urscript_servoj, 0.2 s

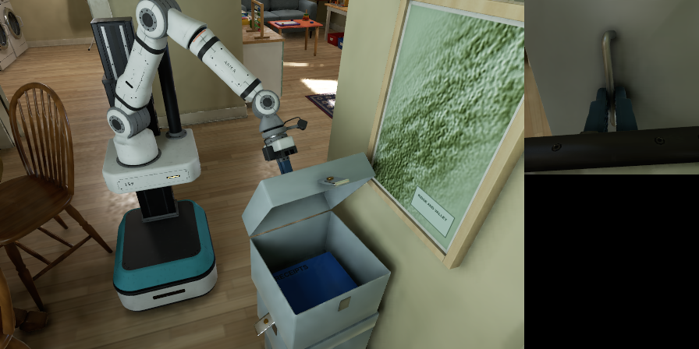R joints -49 27 101 -46 28 -13, 532 435 856, 58 15 -80, 80 11 59, 8. Torso joints 326. Camera 1188 163 1385, -78 23 -58, 28 96 0
servoj([-0.8630, 0.4723, 1.7671, -0.8014, 0.4943, -0.2311])
rq_move(237)
set_torso([0.326])

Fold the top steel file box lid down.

servoj([-0.8039, 0.5548, 1.6247, -0.6266, 0.5281, -0.4520])
rq_move(243)
